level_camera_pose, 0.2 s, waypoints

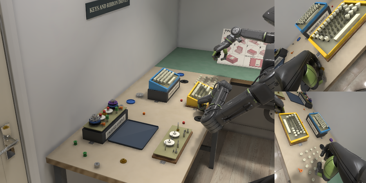R 565 693 2044, -1 100 0, -99 -1 -12, 10, tips 17 29 106, 17 65 108, 6 43 74, -10 40 66, -21 39 59. L 396 864 1609, 0 100 -1, 79 0 -61, 2, tips 18 -32 108, 19 -55 109, 6 -44 65, -10 -41 58, -22 -40 53. Base. Camera 1687, 0 41 91, 100 0 0
R641673761499600500401499488010t500500500i500500500m500500500r500500500l500500500 L599716652500600499579500439002t500500500i500500500m500500500r500500500l500500500 B500500500

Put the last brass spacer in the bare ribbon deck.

Rl501500500 L599716652500600499579499439001t500497497i501506497m500499500r500499499l500499499
